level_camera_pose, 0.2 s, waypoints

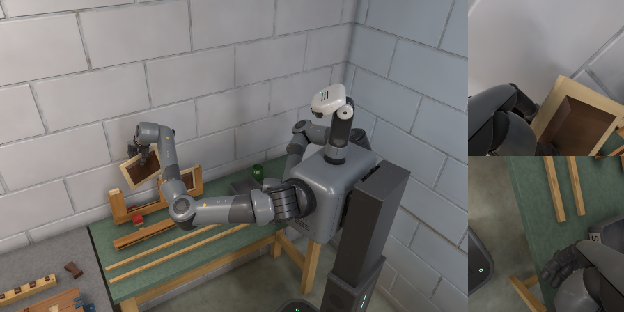R 194 1093 1074, 64 76 -4, -62 55 55, 50, tips 17 13 123, 27 80 125, 6 80 125, -16 80 121. L -382 860 1181, -15 99 -6, 53 3 -85, 6, tips 17 -31 123, 24 -54 124, 6 -52 125, -13 -51 120. Base. Camera 1180, 0 58 82, 100 0 0
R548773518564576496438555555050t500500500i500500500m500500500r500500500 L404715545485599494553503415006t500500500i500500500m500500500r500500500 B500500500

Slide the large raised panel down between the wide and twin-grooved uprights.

Ri500501500 L401713549474596490545503411000t503462481i498519490m500516491r500503499
